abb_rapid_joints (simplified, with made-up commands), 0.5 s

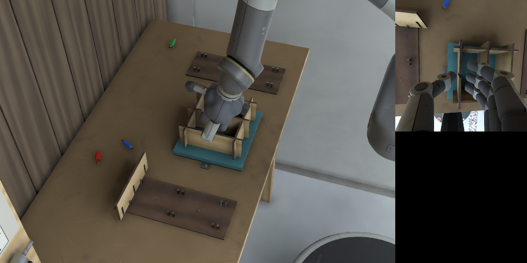R joints -16 47 -7 123 29 -9 73, 556 50 972, 31 -8 -95, 7 -99 11, 21, tips 0 -23 176, 30 21 178, 0 21 178, -30 21 178. Torso joints 995. Base. Camera 131 965 2083, 30 -59 -74, -91 -42 -3
MoveAbsJ [-16.2,47.4,-6.5,123.2,28.9,-9.5,72.8], v10, fine, tool0;
g_MoveTo 20.6;
Set_thumb [0.0,-22.9,175.8];
Set_index [30.3,21.3,177.9];
Set_middle [0.0,21.0,177.8];
Set_ring [-30.3,20.8,177.8];
Set_torso [994.9];
Set_base [0.0,0.0,0.0];

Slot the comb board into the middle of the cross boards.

MoveAbsJ [-18.8,43.2,-9.4,124.7,29.0,-5.5,71.2], v60, fine, tool0;
g_MoveTo 21.5;
Set_thumb [0.0,-23.1,175.3];
Set_index [30.3,20.9,178.1];
Set_middle [0.0,21.2,177.8];
Set_ring [-30.3,20.9,177.4];
Set_base [0.1,0.0,0.0];
